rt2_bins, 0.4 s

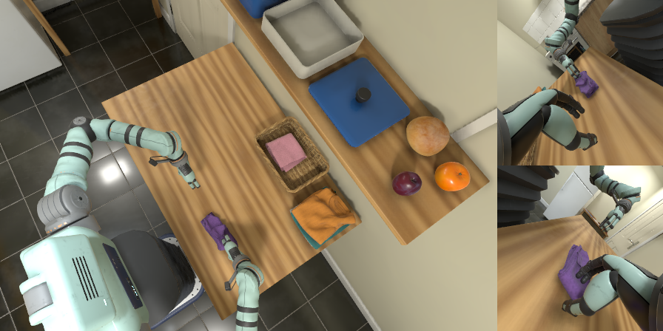R 389 -78 22, 1 17 -98, 9 98 17, 42, tips 12 12 105, 18 67 105, 3 67 105. L 388 209 102, 0 0 -100, -17 99 0, 39, tips 12 -13 104, 18 -65 105, 3 -66 105. Base. Camera 345 -118 1221, 23 22 -95, 84 -54 8

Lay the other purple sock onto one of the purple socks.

0 128 128 123 128 128 128 121 128 128 128 128 128 128 128 128 128 128 128 128 128 128 128 131 128 128 128 128 128 128 128 128 128 128 128 128
